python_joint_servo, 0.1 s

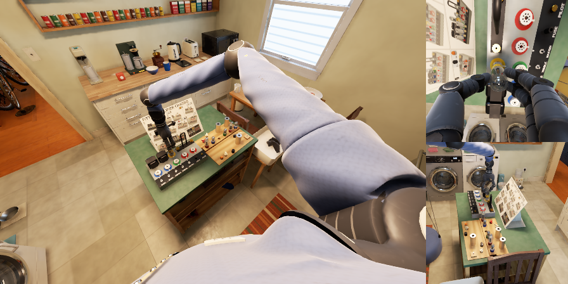R joints 93 8 -115 83 -65 5 -38, 809 91 1010, 1 0 -100, -92 -40 0, 23, tips 0 -23 176, 15 23 178, -15 22 178. Torso joints 920. Base. Head -17 49. Camera 150 -11 1736, 62 -20 -76, -29 -96 1
arm.servo_j([1.631, 0.141, -2.006, 1.455, -1.142, 0.089, -0.655])
arm.gripper.move(0.023)
arm.move_thumb(0.000, -0.023, 0.176)
arm.move_index(0.015, 0.023, 0.178)
arm.move_middle(-0.015, 0.022, 0.178)
torso.move(0.920)
base.move(0.000, 0.000, 0.000)
head.move(-0.294, 0.847)

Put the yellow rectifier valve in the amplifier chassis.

arm.servo_j([1.631, 0.131, -2.021, 1.441, -1.134, 0.105, -0.657])
arm.gripper.move(0.008)
arm.move_thumb(0.000, 0.007, 0.162)
arm.move_index(0.015, 0.000, 0.168)
arm.move_middle(-0.015, -0.003, 0.168)
